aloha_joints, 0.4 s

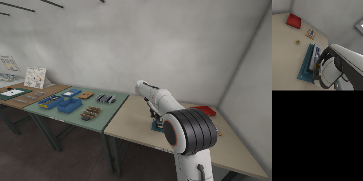R joints -22 23 81 -76 129 85, 570 78 64, -1 -4 -100, -34 -94 4, 13, tips 25 42 154, 25 91 157, 9 62 106, -14 57 93, -30 55 84. Torso joints 279. Base. Camera 32 171 576, 88 14 -45, 15 -99 0
[-0.388, 0.396, 1.416, -1.319, 2.258, 1.491, 0.10, 0.025, 0.042, 0.154, 0.025, 0.091, 0.157, 0.009, 0.062, 0.106, -0.014, 0.057, 0.093, -0.030, 0.055, 0.084, 0.279, 0.000, 0.000, 0.000]

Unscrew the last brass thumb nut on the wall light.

[-0.388, 0.396, 1.416, -1.319, 2.258, 1.490, 0.06, 0.025, 0.045, 0.153, 0.026, 0.085, 0.155, 0.009, 0.062, 0.103, -0.014, 0.057, 0.091, -0.030, 0.055, 0.082, 0.279, 0.000, 0.000, 0.000]
